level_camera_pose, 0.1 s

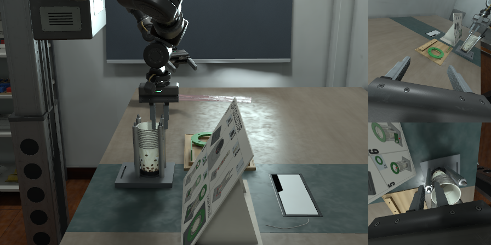R -75 438 1247, 0 100 0, -100 0 1, 24. L -4 411 1882, 43 31 -85, -89 -2 -46, 88. Base. Camera 625, 0 33 94, 100 1 0
R481610562500600500400500501024 L499603721543531415411498454088 B500500500

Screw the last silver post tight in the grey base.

R481610562500600500413500451024 L499603720
